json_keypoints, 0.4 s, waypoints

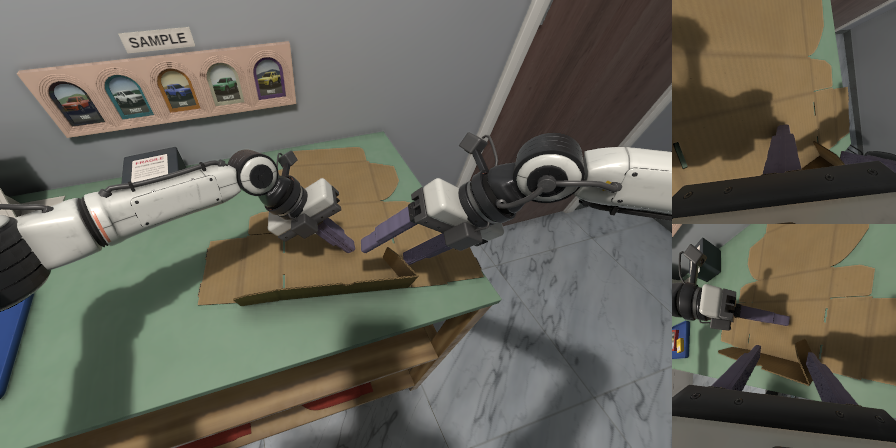R 441 -106 856, 17 54 -83, 6 -84 -53, 85. L 514 -41 776, 4 -59 -81, 5 -81 59, 0. Base. Head -2 50. Camera 144 -2 1284, 64 -2 -77, -4 -100 0
{"right": {"points": [420.7, -170.4, 954.8, 438.1, -61.9, 883.5, 444.0, -150.3, 827.5]}, "left": {"points": [508.3, 29.5, 873.0, 514.1, -48.8, 781.7, 513.1, -32.6, 770.0]}, "base": [0.0, 0.0, 0.000], "head": [-0.037, 0.874]}

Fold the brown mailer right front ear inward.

{"right": {"points": [398.2, -139.7, 944.0, 415.8, -30.7, 873.7, 421.8, -118.4, 817.1]}, "left": {"points": [506.7, 27.7, 857.5, 511.1, -49.2, 764.9, 510.0, -32.5, 753.2]}, "base": [-0.1, 0.1, 0.000]}
